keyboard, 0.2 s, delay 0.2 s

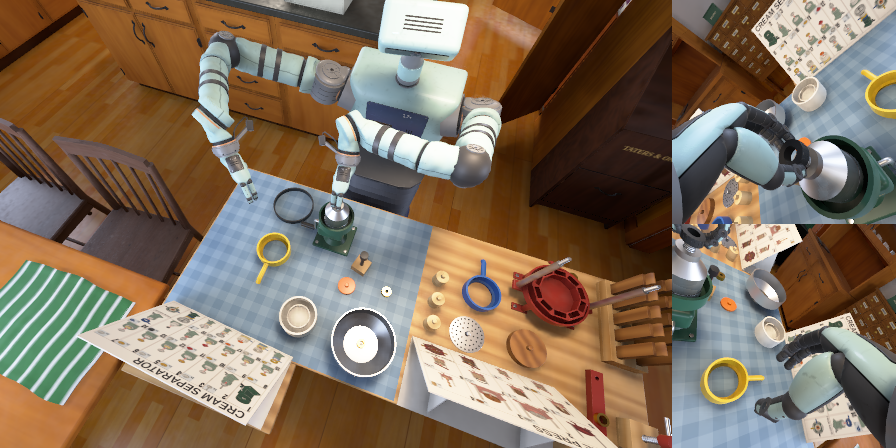R -217 689 467, 0 100 0, 43 0 -90, 48, tips 13 9 104, 20 70 105, 5 70 105. L 29 722 463, -1 100 -1, 16 2 99, 25, tips 12 -21 104, 20 -59 105, 6 -58 105. Base. Camera 970, 3 88 47, 100 -3 0

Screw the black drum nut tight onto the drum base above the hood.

R> x1 L> f3 x16
